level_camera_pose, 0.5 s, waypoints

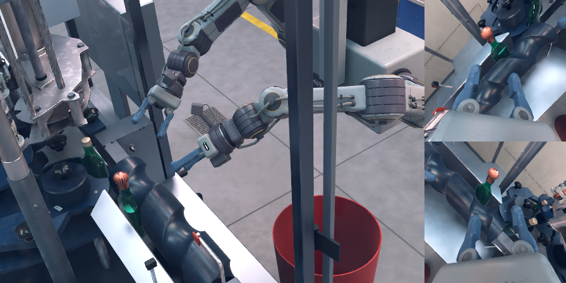R -244 843 1109, -48 43 -76, -76 -64 12, 53. L -160 855 976, -87 49 -11, 25 62 74, 48. Base. Camera 1942, -7 63 77, 99 11 0
R439711527452543424424436512053 L460714494413549489525562574048 B500500500

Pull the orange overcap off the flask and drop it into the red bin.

R434715510457513410410485541053 L447720490402520499502514599048
